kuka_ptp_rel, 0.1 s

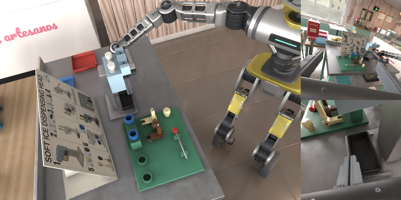R joints 84 74 -107 57 -20 68 -100, 493 -465 35, 44 69 -58, 85 -53 1, 2. L joints 32 54 40 112 -63 88 -8, 348 337 395, 59 -80 -7, -80 -60 8, 110. Torso joints 391. Camera 895 130 833, -41 -48 -78, -66 75 -11

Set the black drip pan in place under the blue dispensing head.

R: PTP_REL {A1 -0.55, A2 -1.23, A3 0.19, A4 -2.26, A5 0.53, A6 0.93, A7 -0.51}
R: GRIP(0.0)
